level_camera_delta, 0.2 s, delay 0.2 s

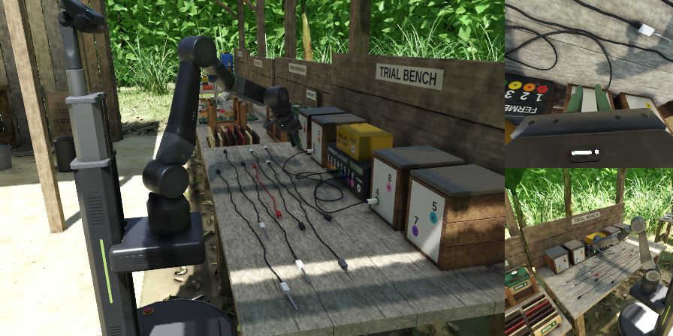R 167 410 1593, 36 91 22, -53 0 85, 23. Base. Camera 512, -1 30 95, 100 3 0

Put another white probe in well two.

R463504612501480500500 B500500500
